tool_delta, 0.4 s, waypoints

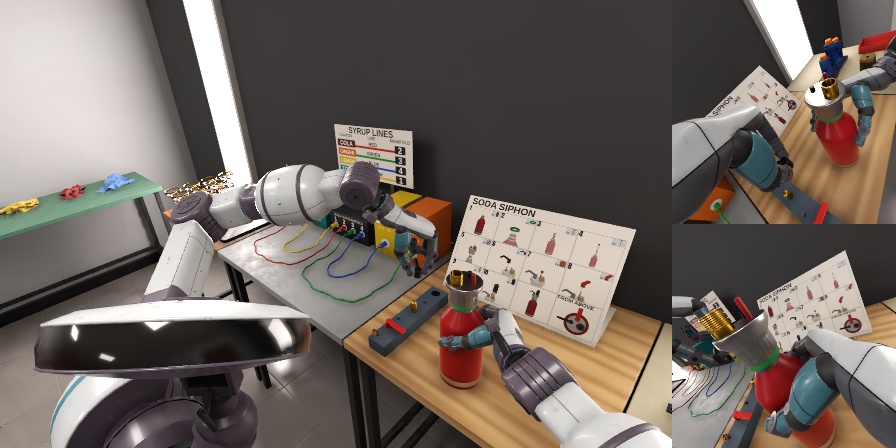R 214 588 626, -57 50 65, 75 0 66, 85, tips 22 5 153, 30 110 154, 6 111 154. L 142 496 744, 1 100 -4, -99 1 -10, 2, tips 21 -43 153, 24 -75 155, 9 -55 79. Base. Camera 1577, -5 43 90, 99 11 0

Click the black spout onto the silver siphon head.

R500500499500500500485t501531498i499480499m500488499 L546467443498499551498t504482494i503518493m500500500 B500500500
